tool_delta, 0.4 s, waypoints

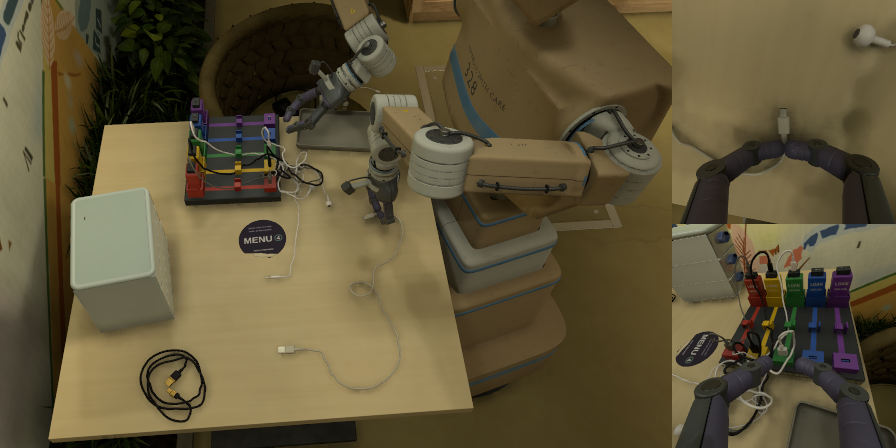R -87 1021 986, -78 55 -28, -23 17 96, 23, tips 0 -20 147, 0 20 147. L 108 1118 807, 1 100 0, -37 0 93, 0, tips 0 8 130, 0 -7 132. Base. Camera 1124, 1 82 57, 100 -1 0

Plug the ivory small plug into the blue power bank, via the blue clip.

R500500500500500500501i500501500 L505501505500501497500t500489492i500519485 B500500500
